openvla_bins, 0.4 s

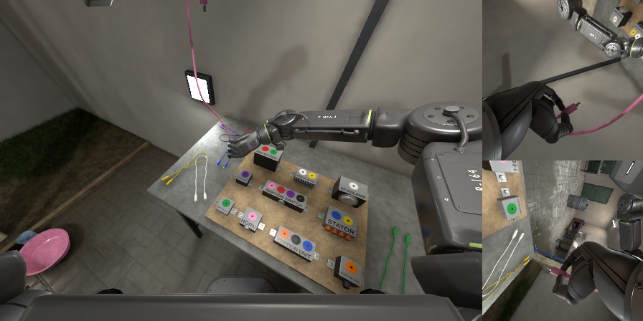R -38 -42 554, -72 -6 69, -55 66 -52, 1, tips 15 29 90, 15 48 91, 5 38 53, -8 34 48, -18 34 43. L -63 -282 257, 0 -36 93, -100 7 3, 1, tips 16 -30 91, 16 -49 92, 5 -38 52, -9 -36 47, -18 -35 42. Base. Head 0 50. Camera 619, 0 -64 -77

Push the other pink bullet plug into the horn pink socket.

127 127 127 128 127 129 0 128 129 128 129 127 127 128 128 128 127 130 127 128 128 128 122 127 130 128 128 128 0 128 128 128 128 128 128 128 128 128 128 128 128 128 128 128 128 128 128 128 128
